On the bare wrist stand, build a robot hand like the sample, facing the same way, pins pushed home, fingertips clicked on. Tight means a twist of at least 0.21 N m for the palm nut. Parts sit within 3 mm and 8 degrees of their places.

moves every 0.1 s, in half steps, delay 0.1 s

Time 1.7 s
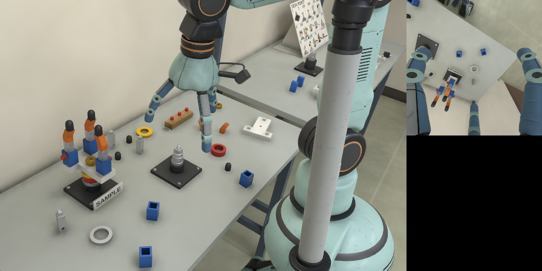C534 R503605413500600500442500419142t500418647i571541647m429541647e581536450

hold
hold
hold
R491504500t500511500i491495500m509495500
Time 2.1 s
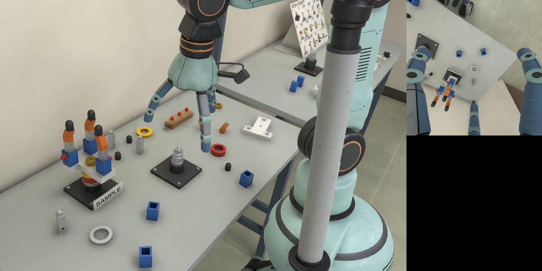C534 R502605413500600500442500419142t500418647i571541647m429541647e581536449

R481514503t500512500i490494500m510494500
R472536503500502500500t500511500i490495500m510495500
R463560503500506500500t500507499i491495499m509495499
R454582503500510500500t500506500i491495500m509495500
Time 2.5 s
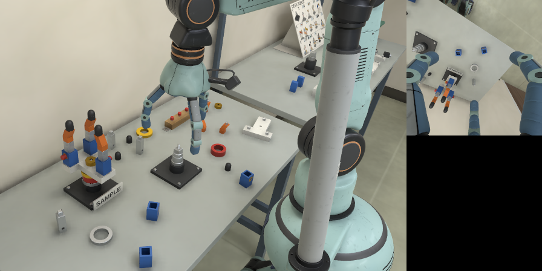C534 R499609413500600500442500419125t500430647i561535647m439535647e578536448

R446594505500512500500t500505500i491494500m509494500
R443600507501514502500t500506500i490494500m510494500
R441604508501516502500t500507500i490494500m510494500
R442604505499518503500t500508500i491495500m509495500
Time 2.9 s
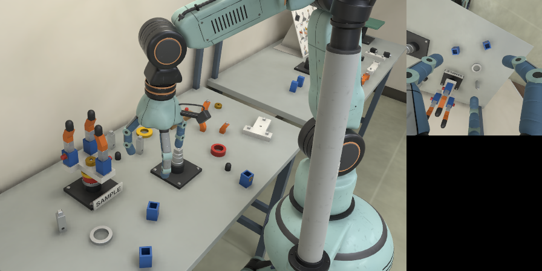C534 R486632414501600500433501425101t500438647i549528647m451528647e564538443

R442604505499518503500t500508500i496498500m504498500
R440606506501516502500t500508500i497498500m503498500
R440604506501516502500t500508500
R440602506499516503500t500504500i488493498m512493498
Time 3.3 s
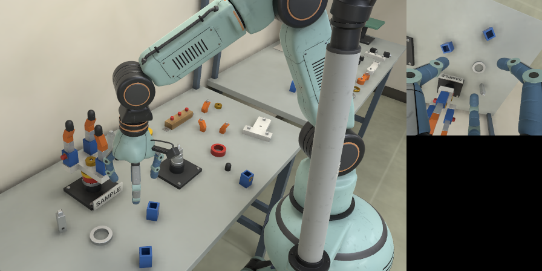C534 R473655416501600500425501434085t500447647i543525647m457525647e546545439

R442602505499516503500i499500500m501500500
R445598506501516502500t500509499i489494498m511494498
R448590504501514502500t500502500i505503501m495503501
R454578503499510503500
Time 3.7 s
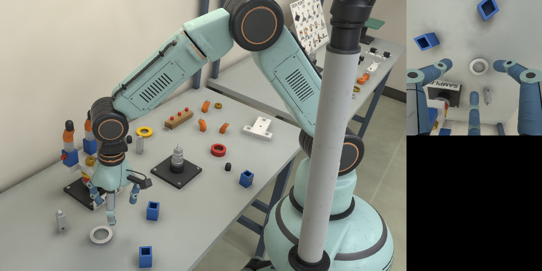C534 R461676417501600500417501444070t500454646i536521646m464521646e528558436

R462568504499508503500
R472558503t500498500i503502500m497502500
R480548501501502502500
R489536501
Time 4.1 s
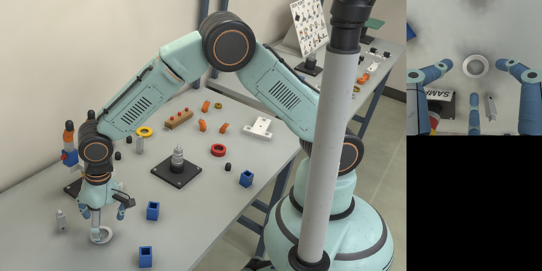C534 R454691417501600500415501448080t500452647i541524647m459524647e517569435

R496526500
R500514500
hold
hold
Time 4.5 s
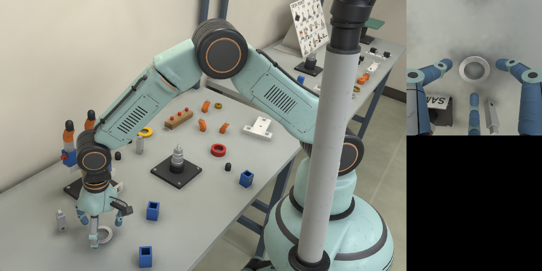C534 R453695417500600500415500448080t500452647i541524647m459524647e514573434

R500500500
R500502500t500505500i496497500m504497500
R502510499
R504516498501500502500t500505500i496497500m504497500
R503516496t500504499i495497499m505497499
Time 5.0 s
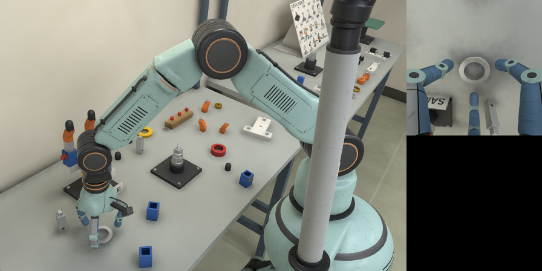C534 R453696417500600500415500448074t500455647i539522647m461522647e514573434

R501514497t500511498i486492497m514492497
Rt500504499i495497499m505497499
R500504500t500498501i502502501m498502501
Ri507505501m493505501
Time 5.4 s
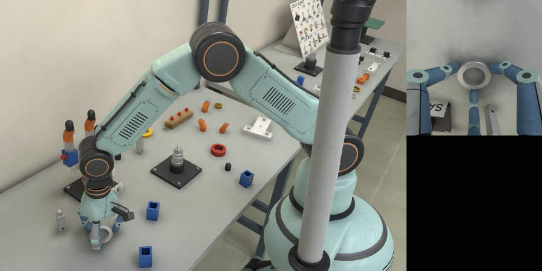C534 R454699417500600500415500448054t500464645i530517645m470517645e513575434

Ri506504501
Rt500505500i496498500m504498500
Rt500505500i496498500m504497500
Rt500505500i496497500
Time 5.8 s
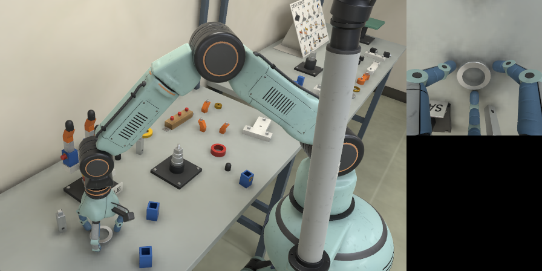C534 R454699417500600500415500448067t500459647i536521646m464521646e513575434

Rt500505500i496497500m504497500
Rt500505500i496497500m504498500
Rt500506500i496498500m504498500
Rt500501500i499500500m501500500
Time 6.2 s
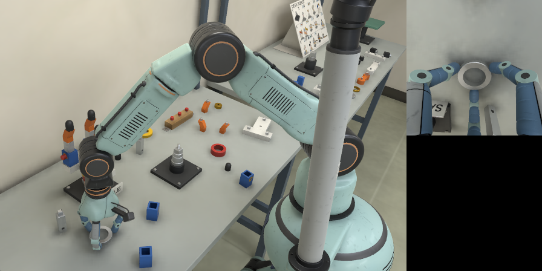C534 R454699417500600500415500448054t500465647i531518647m469518646e513575434

Rt500510497i488493496m512493496
Rt500519493i477486490m523486490
Rt500525489i470482484m530482484
Rt500524490i471483485m529483485
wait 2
R501482502m528483486
R505462504
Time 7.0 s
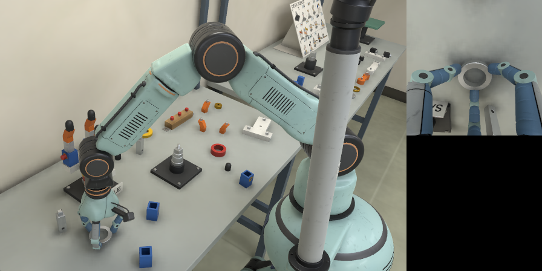C534 R454699417500600500415500448050t500468646i529517646m471517646e513575434

R520450517
R537448533
R558454551500502500500
R575462567500504500500
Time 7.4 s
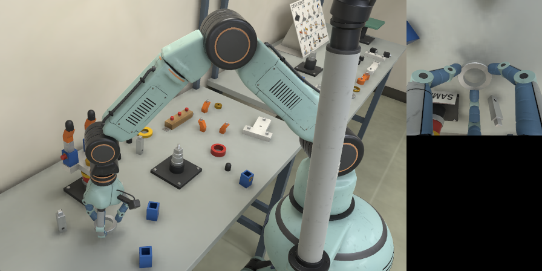C534 R458690421499600500415499448050t500468646i529517646m471517646e519567437

R584466576499506498500
R586466579
R581466582501504497500
R576464587502506499500
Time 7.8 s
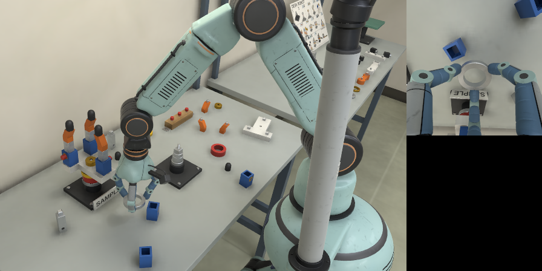C534 R475682436499600500413499451050t500468646i529517646m471517646e533554445

R570462592502506499500
R562460598501504497500
R550458605501504497500
R539458606501506497500
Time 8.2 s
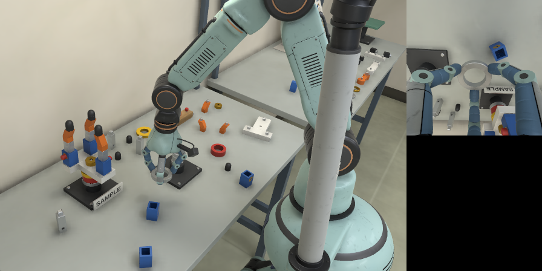C534 R490674456499600500411499454050t500468646i529517646m471517646e548545452

R528460602
R520464595502504499500
R516484582
R514506570
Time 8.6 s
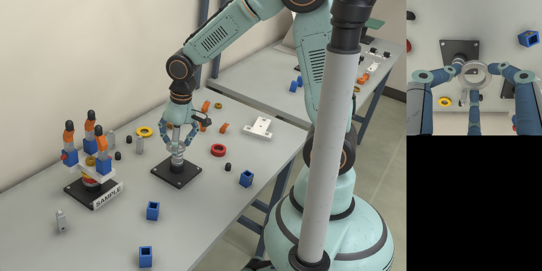C534 R496666476499600499410499457050t500468646i529517646m471517646e556542457

R507530544
R503544519
R500538504
R500528500
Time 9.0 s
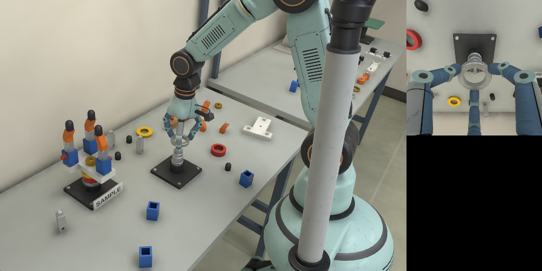C534 R498670488499600500409499458050t500468646i529517646m471517646e553545461

R500514500
R500504500
hold
hold
R497506499
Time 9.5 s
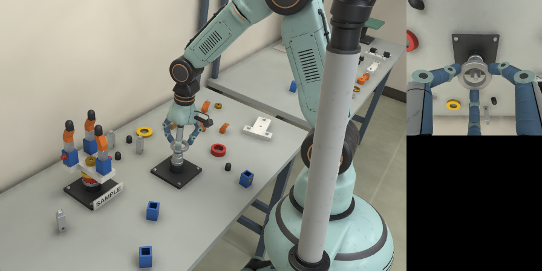C534 R498674488500600500409500458050t500468646i529517646m471517646e550546462

R496512500501500502500
R497520499
R500530500
R500538500
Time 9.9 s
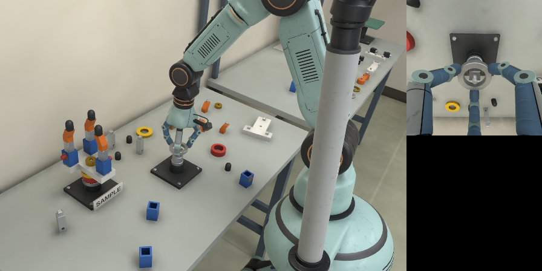C534 R498678488499600500409499458050t500468646i529517646m471517646e549547463

R500538500
R500534500
R500524500
R500514500
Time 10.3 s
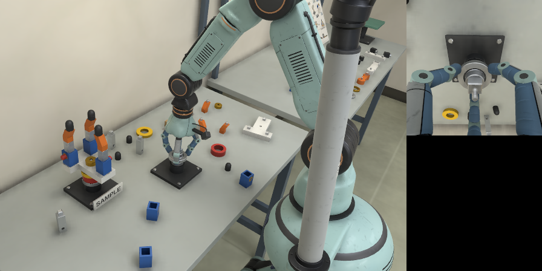C534 R498685488499600500409499458050t500468646i529517646m471517646e544551466

hold
hold
hold
R502502499
R502506499
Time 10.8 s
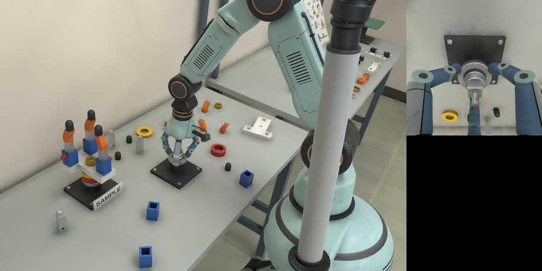C534 R498686488499600501409499458050t500468646i529517646m471517646e543552466

R500510500
R500512500
R500512500
R500510500
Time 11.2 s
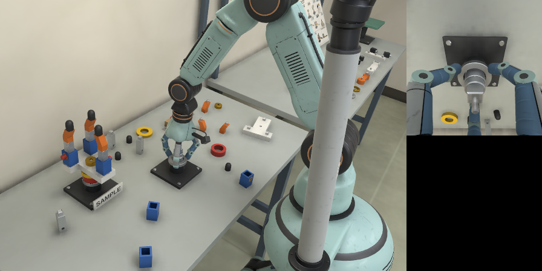C534 R498689488499600501409499458050t500468646i529517646m471517646e542553467

R500506500
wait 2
Rt500512496i485491494m515491494
Rt500499500i499500500m501500500
R500500500t500498500i502501500m498501500
R500496500t500496500i503502500m497502500
R500484500t500489500i509505500m491505500
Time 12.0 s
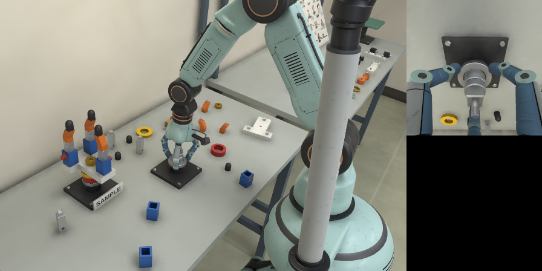C534 R498689488499600501409499458053t500466646i530518646m470518646e541553467

R500468500t500487500i511506500m489506500
R503446501t500491500i508504500m492504500
R508434507m497502500
R533440528499504498500
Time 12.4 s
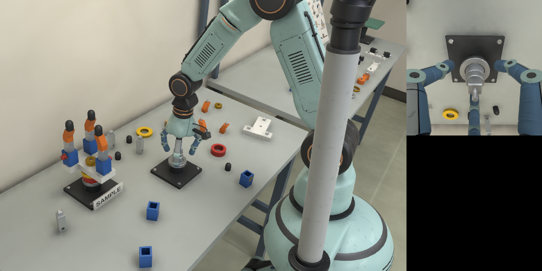C534 R498683488499600501409499458075t500454646i539523646m460523646e545550465

R558460551499508498500
R573500568499510498500
R582532575499510498500
R578546572499510498500
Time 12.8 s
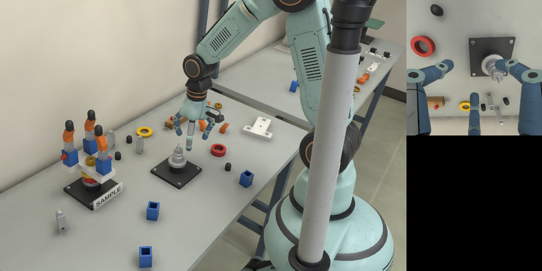C534 R509675498499600500408499462077t500454646i540523646m460524646e554545465

R575546567502512499500
R567540560502510499500
R557534549502508499500
R543534539
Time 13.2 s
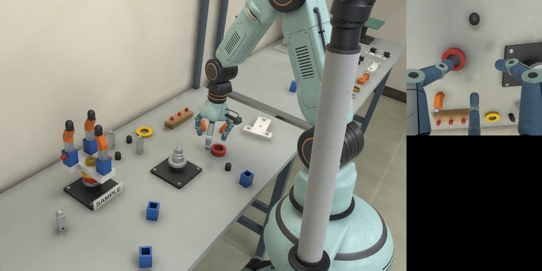C534 R525684513499600499405499469077t500454646i540523646m460523646e555549475

R531534529501502497500
R518532518
R508526507
R501514502
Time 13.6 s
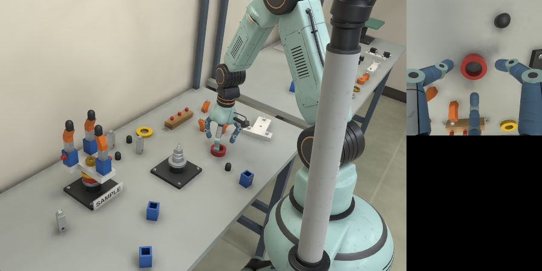C534 R532690519500600499404500471077t500454646i540523646m460523646e554553483

hold
R499500498
hold
hold
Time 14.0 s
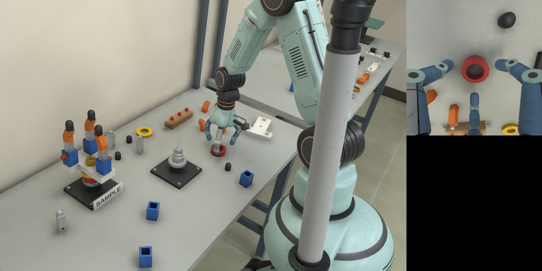C534 R532693520500600500404500471077t500454646i540523646m460523646e553554484

hold
R500514500t500505500i496498500m504497500
R499526498501500502500
R499528498i496498500
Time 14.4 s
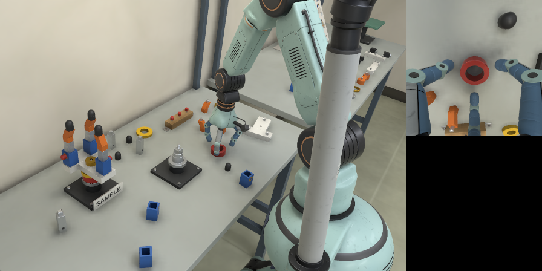C534 R532695519500600500404500472073t500456646i539523646m462522646e553555484

R500522500t500501500i499499500m501499500
R500512500t500507499i491495499m509495499
Rt500501500i498499500m502499500
Rt500509499i489494498m511494498
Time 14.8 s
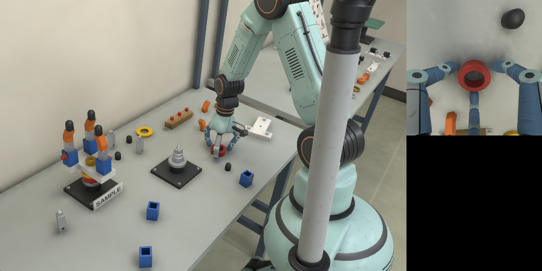C534 R532699519500600500404500471061t500461646i534520646m467519646e551557487

Rt500498501i502501501m497501501
Rt500504501i497498501m503498501
Rt500503501i498499501m498501501
hold
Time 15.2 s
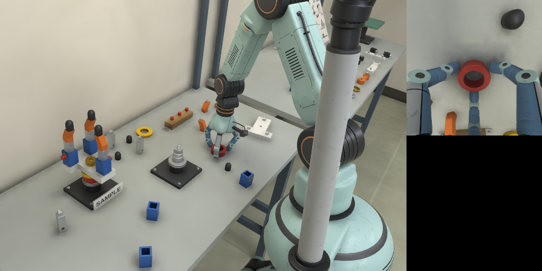C534 R532699519499600500404500471056t500464647i531518646m469518647e551557487

Rt500506500i496497500
Rt500505499i495496499m506497499
Rt500514495i483490493m518490494
Rt500521491i473484487m529483487
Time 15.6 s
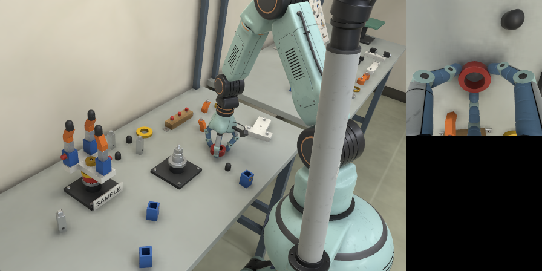C534 R532699519500600500404500471051t500468647i528517647m469518646e551557487

Rt500523490i471483484m530483485
Ri471484485
Rt500521491
Ri471485485
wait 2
R500482500
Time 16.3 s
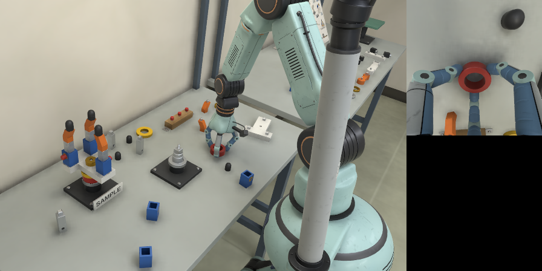C534 R532699519500600500404500471047t500470646i527515646m471517646e551557487

R496460497
R485444485500502500500
R469436471
R447434455500504500500
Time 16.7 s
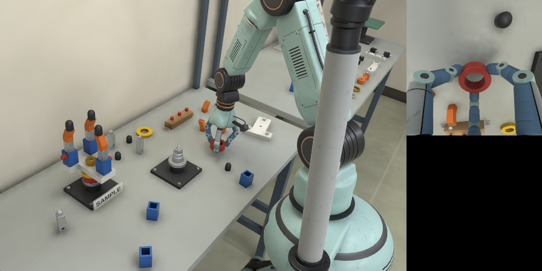C534 R531691518499600500404500472047t500470646i527515646m471517646e554553482

R430434439500508500500i471486485
R424436431498508501500
R424436431498508501500
R427438434498508501500
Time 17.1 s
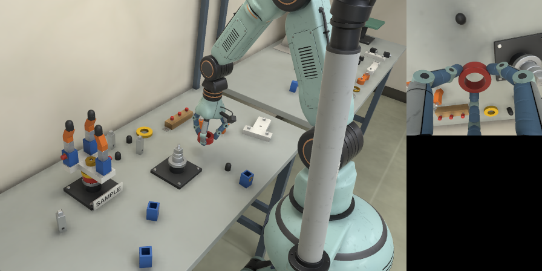C534 R517677506499600501403500476047t500471646i527515646m471517646e556546468

R433446440498508501500
R439464444498506501500
R448486452
R467516472498502501500
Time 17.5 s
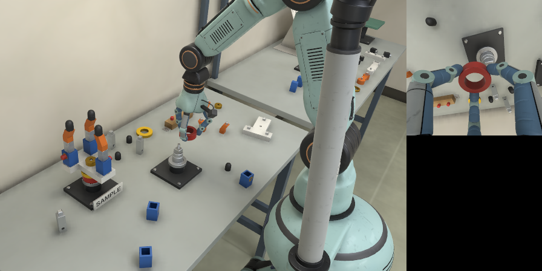C534 R504666494499600501402500481047t500471646i527515646m471517646e557543460

R485540488
R496542497i470487485
R500530500
R500514500
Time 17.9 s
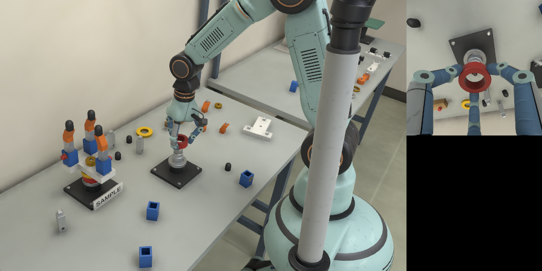C534 R498672488500600500402500483047t500471646i527516646m471517646e552545461

hold
Rm531484484
hold
R500500500
R500504500
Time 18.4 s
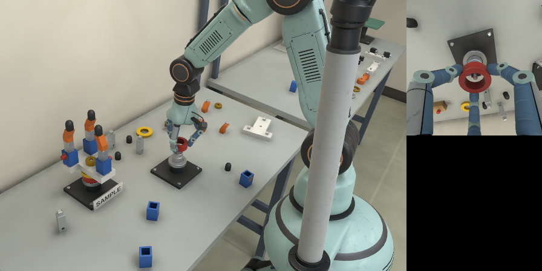C534 R498674488499600500402499483047t500471646i527516646m471517646e551546462

R500510500498500501500
R500520500
R498528501
R500528500
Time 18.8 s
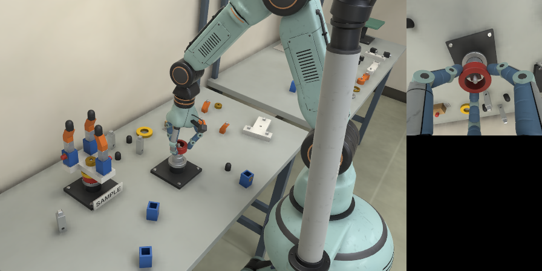C534 R498677488499600500402499483047t500471646i527516646m471517646e549547463

R500522500501500502500
R500512500
hold
hold
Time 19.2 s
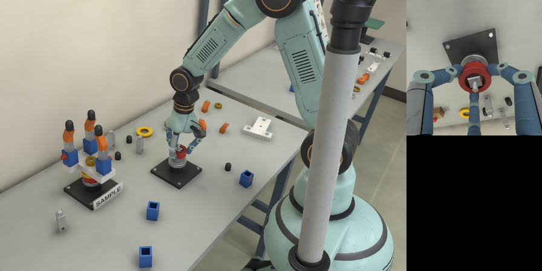C534 R498681488498600500402498483047t500471646i527516646m471517646e547549465

R502500499
hold
R500504500
R500508500
R500512500
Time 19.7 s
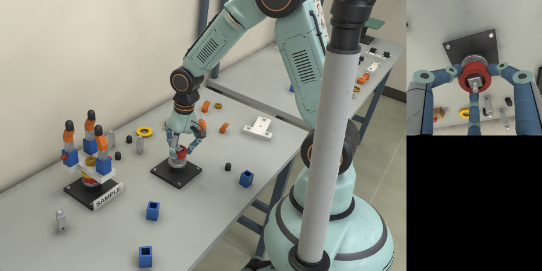C534 R498681488498600500402498483047t500471646i527516646m471517646e546549465

R500510500
R500510500
R500510500
R500510500
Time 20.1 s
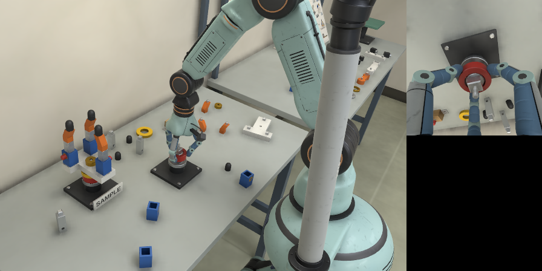C534 R498684488498600500402498483047t500471646i527516646m471517646e545550466

R500510500
R500510500
R500510500
hold
